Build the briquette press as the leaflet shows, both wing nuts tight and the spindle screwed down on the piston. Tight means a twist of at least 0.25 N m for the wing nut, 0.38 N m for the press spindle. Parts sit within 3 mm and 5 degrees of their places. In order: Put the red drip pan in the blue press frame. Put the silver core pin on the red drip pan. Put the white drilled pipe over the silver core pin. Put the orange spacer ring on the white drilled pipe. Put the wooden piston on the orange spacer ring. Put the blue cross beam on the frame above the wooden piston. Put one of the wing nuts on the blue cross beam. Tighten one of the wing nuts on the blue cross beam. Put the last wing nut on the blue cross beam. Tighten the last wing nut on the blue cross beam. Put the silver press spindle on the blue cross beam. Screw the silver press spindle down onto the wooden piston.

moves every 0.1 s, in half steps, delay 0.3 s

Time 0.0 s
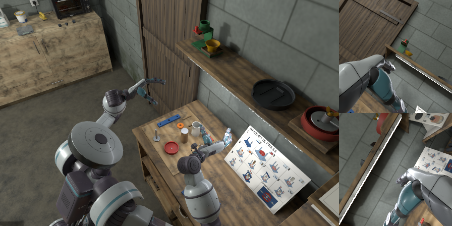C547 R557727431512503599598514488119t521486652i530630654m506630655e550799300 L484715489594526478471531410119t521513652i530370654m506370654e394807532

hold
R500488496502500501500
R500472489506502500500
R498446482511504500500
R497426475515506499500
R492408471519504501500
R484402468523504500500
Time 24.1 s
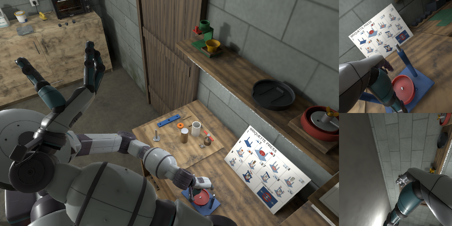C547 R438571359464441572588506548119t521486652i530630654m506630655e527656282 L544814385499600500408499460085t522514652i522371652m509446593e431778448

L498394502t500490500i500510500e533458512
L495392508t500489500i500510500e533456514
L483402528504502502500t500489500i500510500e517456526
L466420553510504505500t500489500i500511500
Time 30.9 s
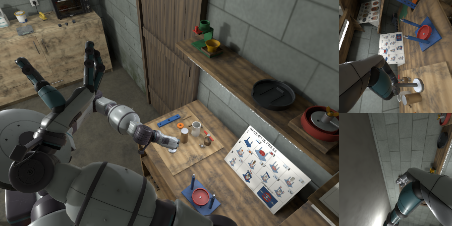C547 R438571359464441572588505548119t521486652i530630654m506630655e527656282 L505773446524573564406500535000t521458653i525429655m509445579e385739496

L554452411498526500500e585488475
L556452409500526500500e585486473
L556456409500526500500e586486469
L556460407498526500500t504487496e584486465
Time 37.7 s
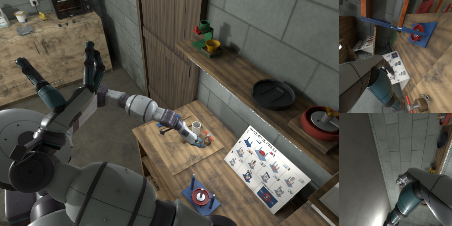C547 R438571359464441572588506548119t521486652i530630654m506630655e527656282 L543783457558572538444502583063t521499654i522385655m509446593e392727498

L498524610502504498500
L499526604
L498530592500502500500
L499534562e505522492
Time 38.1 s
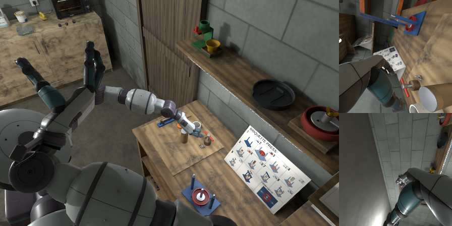C547 R438571359464441572588506548119t521486652i530630654m506630655e527656282 L542788480559571538446501584063t521499654i522385655m509446593e389725499

L501536532
L501524510
L500514502
hold
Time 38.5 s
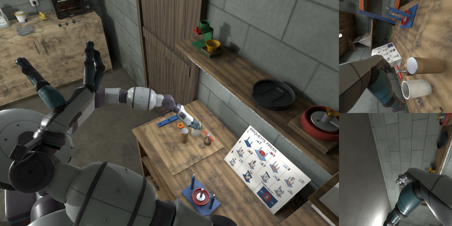C547 R438571359464441572588506548119t521486652i530630654m506630655e527656282 L542795501560571536448501585063t521499654i522385655m509446593e388731498

hold
hold
hold
hold
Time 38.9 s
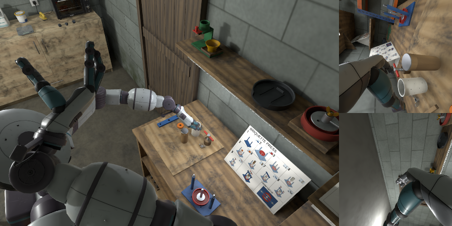C547 R438571359464441572588506548119t521486652i530630654m506630655e527656282 L542798503560571537448501585063t521499654i522385655m509446593e389732497

L504510504t500499500i500502500
L505522509t500495500i500505500
L509532509t500492500i500508500
L511530509t500491500i500510500
L513528507502500498500t500491500i500510500
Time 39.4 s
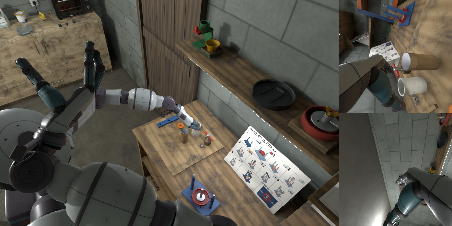C547 R438571359464441572588506548119t521486652i530630654m506630655e527656282 L542798503560571537447500585063t521499654i522386655m509446593e389732497

L511526507t500491500i500510500
L508518503t500492500i500510500
Lt500492500i500505500
Lt500497500
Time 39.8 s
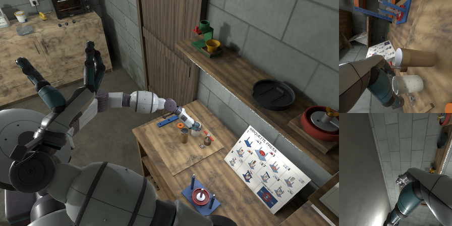C547 R438571359464441572588506548119t521486652i530630654m506630655e527656282 L544805505560571537448500585047t521489654i522397655m509446593e392737495

Lt500499499i500506499m500500499
Lt500492499i501513498m500500496
Lt501485498i502518497
Lt501484498m500500496
Lt501480497i502518497m500500496
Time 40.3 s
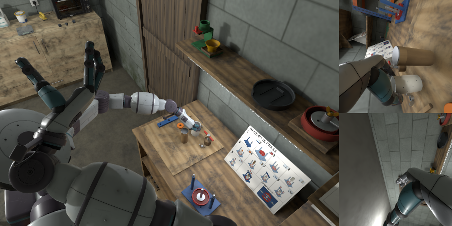C547 R438571359464441572588506548119t521486652i530630654m506630655e527656282 L545807505560570537448500585036t521482654i521405655m509446593e393739494

Lm500500496
Lm500500496
Lm500500496
hold
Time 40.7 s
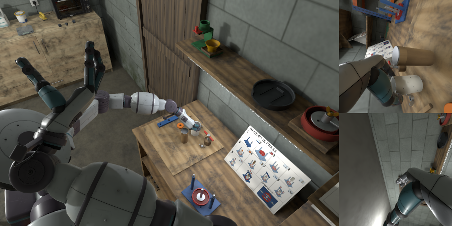C547 R438571359464441572588506548119t521486652i530630654m506630655e527656282 L545807505560570537448500585034t521482653i522408655m509446587e393739494

Lm500500496
L498490498
L498470496e497478510
L500450480m500498498e492462515
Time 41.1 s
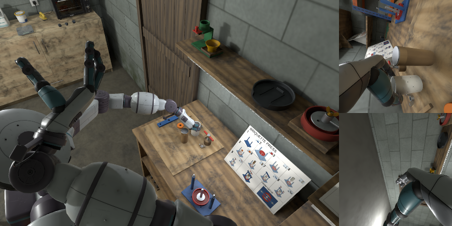C547 R438571359464441572588506548119t521486652i530630654m506630655e527656282 L545807505561570537448500585034t521481653i522408655m509446582e393739494

L499440450
L497442417500498502500
L499444399
L499448391498496500500
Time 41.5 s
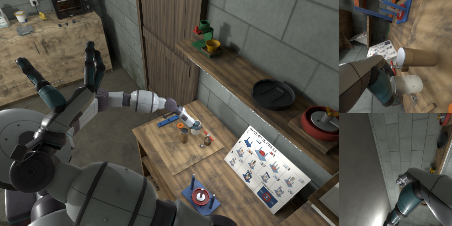C547 R438571359464441572588506548119t521486652i530630654m506630655e527656282 L545802504561570538447500585034t521481653i522408655m509445579e392735496

L498452389498496500500e507462507
L497452391498496500500
L498450389
L498452389500496502500
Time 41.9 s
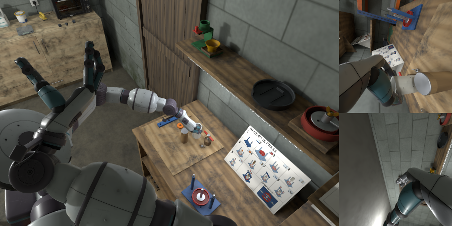C547 R438571359464441572588505548119t521486652i530630654m506630655e527656282 L545792488560570538446499584035t521481653i522408655m509444578e391725499

L500450389500496500500
L499450391500496500500
L499452391498496500500
L499452391e544508485
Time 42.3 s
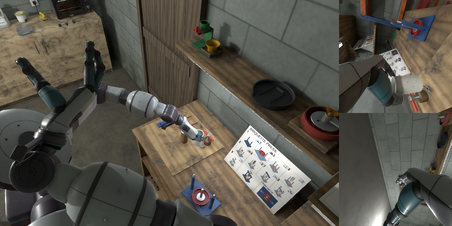C547 R438571359464441572588506548119t521486652i530630654m506630655e527656282 L544781464559571540444500583035t521481653i522408655m509444578e394723499

L500452389500496500500e552506481
L499450391e559504478
L498452389500496500500e563506474
L498454389500496500500e569506471
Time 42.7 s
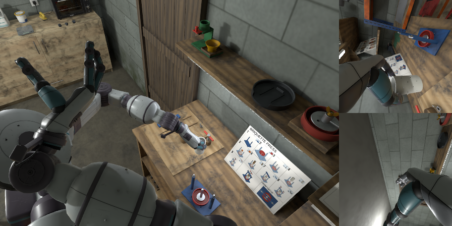C547 R438571359464441572588506548119t521486652i530630654m506630655e527656282 L544771441557571541442501581035t521481653i522408655m509444578e401726496

L498458387500496500500e576504466
L500466385500496500500e581506458
L500468385500496500500e583506453
L498488385500496500500e582516446
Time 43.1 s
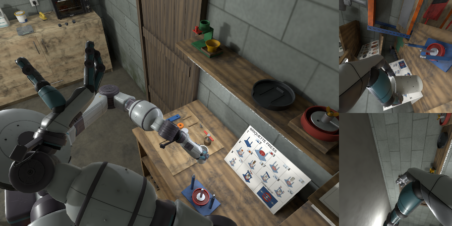C547 R438571359464441572588505548119t521486652i530630654m506630655e527656282 L544762419556571543439500579035t521481653i522408655m509444578e413727491

L498516389e574530444
L499552413e550546449
L501584452500500498500e518558466
L498612484e490566481
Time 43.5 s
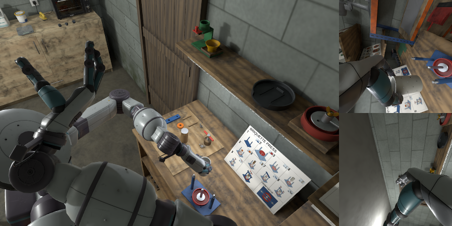C547 R438571359464441572588505548119t521486652i530630654m506630655e527656282 L544756399555571544437500578035t521481653i522408655m509444578e430728482

L496622498e477570488
L500616502e473564487
L500612500e473560485
L500596500500500500500e477552488
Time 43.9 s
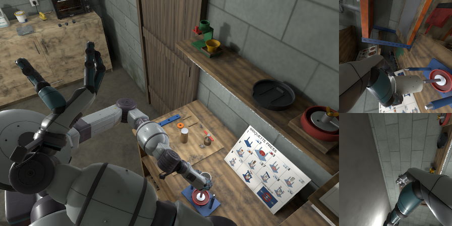C547 R439571359465441572588506548119t521486652i530630654m506630655e527656282 L544772384554571545436500577035t521481653i522408655m509444578e435739475

L500572500e483538490
L498546500e488524495
L498522500e494510497
hold
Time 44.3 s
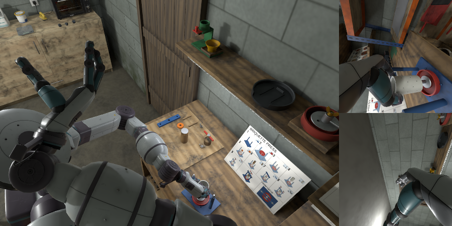C547 R438571359464441572588506548119t521486652i530630654m506630655e527656282 L544791384555571545437500577035t521481653i522408655m509444578e431751472

hold
L500500500
hold
hold
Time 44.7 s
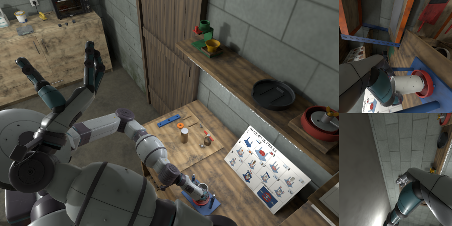C547 R438571359464441572588505548119t521486652i530630654m506630655e527656282 L544800384555571545436500577035t521481653i522408655m509444578e429754471

L500500500
L500504500
L498508500498500498500
L498512500
L498512500
L500512498500500498500
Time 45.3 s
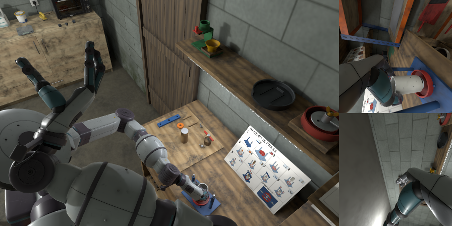C547 R438571359464441572588506548119t521486652i530630654m506630655e527656282 L544800384555571545437500577035t521481653i522408655m509444578e429754471

L500512498
L500512500
L500510500
L500512500
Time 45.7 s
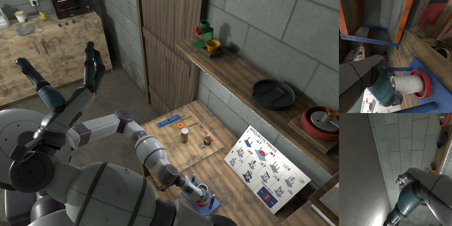C547 R438571359464441572588506548119t521486652i530630654m506630655e527656282 L544802384556570544436502577035t521481653i522408655m509444578e428757470

L500510500
L500506500
hold
hold
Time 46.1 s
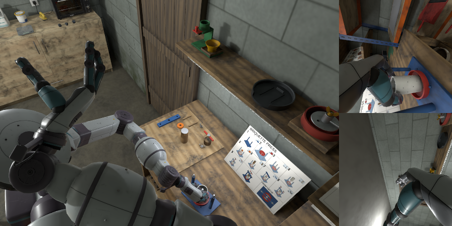C547 R438571359464441572588506548119t521486652i530630654m506630655e527656282 L544805384556570544437502577035t521481653i522408655m509444578e427758470

Lt503482498
Lt503486498i502515497
Lt501495499i501506499
L500504500t499500500i500499500
Lt500501500
hold
L500498502i500499500
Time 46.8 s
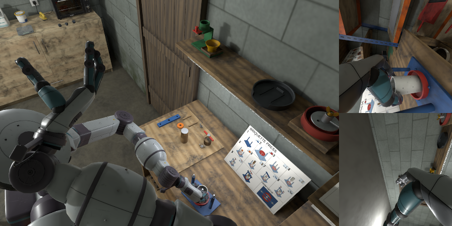C547 R438571359464441572588506548119t521486652i530630654m506630655e527656282 L544805384556570544437502577035t521482653i522408655m509444578e427759470

Lt501502500i500498500
L500494500t501506500i500492500m500501504
L500490500t501505500m500501507
L500476500t500501500i500496500m500500507
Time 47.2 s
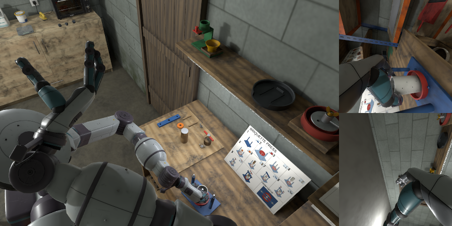C547 R438571359464441572588506548119t521486652i530630654m506630655e527656282 L544806384556570544437502577038t520483653i521406655m509444578e427759470

L500458500t500498500m500500508
L500430500m500500507e517460514
L500410502m500501506e522446516
L499396512e518436524
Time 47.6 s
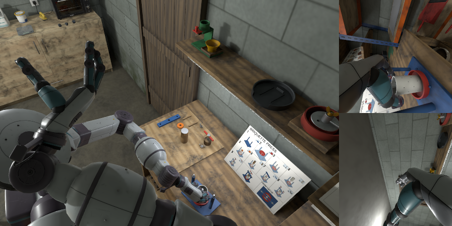C547 R438571359464441572588506548119t521486652i530630654m506630655e527656282 L544804384556570544436502577046t521488653i521398655m509445585e427758470

L495396526498498504500
L492412557495496508500
L487438589493494509500
L484466613489492513500
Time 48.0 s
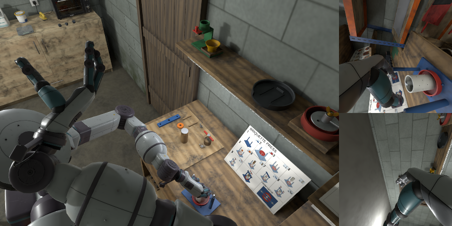C547 R438571359464441572588505548119t521486652i530630654m506630655e527656282 L544790384556570544437502577043t521486653i521398655m509445592e430748473

L483484619486492517500e430452557
L483494621486490517500e430454551
L483504619486490517500e431460545
L484514617484490518500e432470539
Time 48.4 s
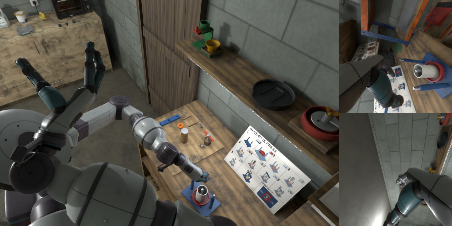C547 R438571359464441572588506548119t521486652i530630654m506630655e527656282 L541774400550575543434502575043t521486653i521398655m509446593e423738483

L486514617484490516500e436472531
L484516617484490516500
L483518619484490516500
L483520619482490516500
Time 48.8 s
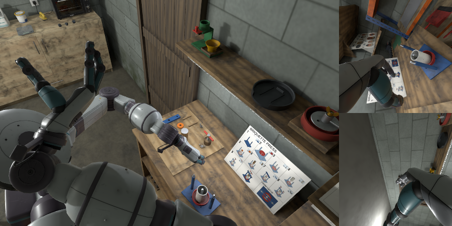C547 R438571359464441572588506548119t521486652i530630654m506630655e527656282 L537774421540583538429502571043t521486653i521398655m509446593e409730492

L483518619482490514500
L484520617482490514500
L484520617484490514500e471488509
L484520617484490514500e477490508
